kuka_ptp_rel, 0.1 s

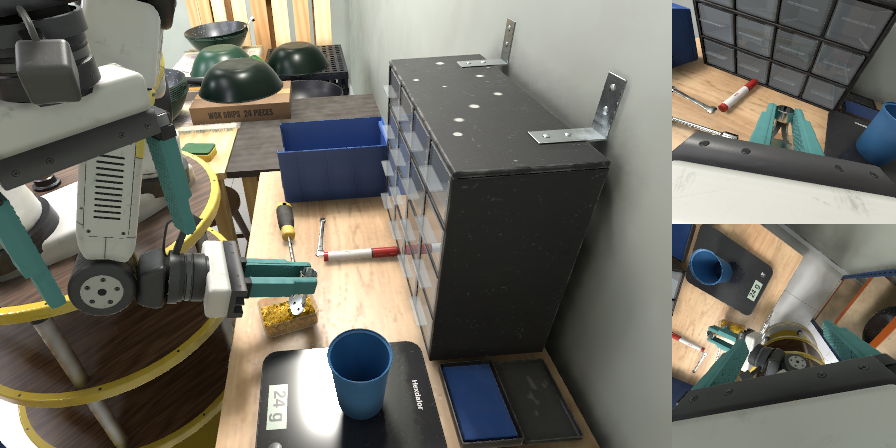R joints -13 17 -1 92 -9 73 15, 563 -94 1134, 0 0 -100, 0 -100 0, 110. L joints -20 52 16 124 91 -92 -10, 542 127 927, 48 82 -32, 86 -51 0, 25. Camera 906 -183 1367, -56 59 -59, 75 66 -5

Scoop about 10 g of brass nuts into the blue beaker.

L: PTP_REL {A1 0.07, A2 0.13, A3 0.07, A4 -0.05, A5 -0.04, A6 0.23, A7 0.15}
L: GRIP(0.3)
